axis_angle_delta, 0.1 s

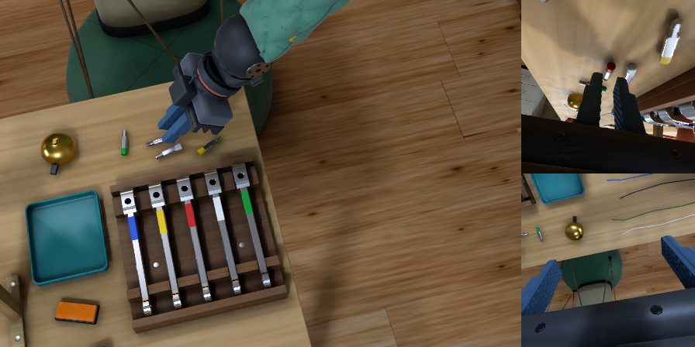R 577 -279 270, 0 0 -100, 0 -100 0, 110. L 560 -1 29, 5 -64 -77, 100 8 -1, 14. Camera 1170 48 1071, -43 6 -90, 22 97 -4

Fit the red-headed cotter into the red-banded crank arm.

right position: 0.0 -0.1 0.0; rotation: -0.28 -0.96 -0.09 0.1
left position: -0.1 -0.1 -0.5; rotation: 0.85 0.41 0.34 0.1
